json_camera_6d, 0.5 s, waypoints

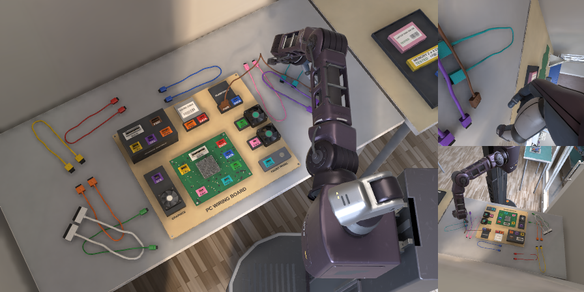R 321 -223 1740, 48 77 42, 55 -64 53, 20, tips 12 17 104, 13 62 105, 5 37 63, -9 34 56, -18 33 50. Base. Camera 1583, 3 -40 -92
{"arm": {"position": [0.321, -0.223, 1.740], "rotation": [-0.678, 0.025, 0.735, 0.554, -0.639, 0.533], "gripper": 0.020, "thumb": [0.012, 0.017, 0.104], "index": [0.013, 0.062, 0.105], "middle": [0.005, 0.037, 0.063], "ring": [-0.009, 0.034, 0.056], "little": [-0.018, 0.033, 0.050]}, "base": [0.000, 0.000, 0.000]}

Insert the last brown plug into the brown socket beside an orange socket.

{"arm": {"position": [0.314, -0.195, 1.809], "rotation": [-0.668, 0.049, 0.743, 0.537, -0.660, 0.526], "gripper": 0.020, "thumb": [0.013, 0.017, 0.104], "index": [0.013, 0.062, 0.105], "middle": [0.005, 0.037, 0.063], "ring": [-0.009, 0.034, 0.055], "little": [-0.018, 0.033, 0.050]}, "base": [0.000, 0.000, 0.000]}
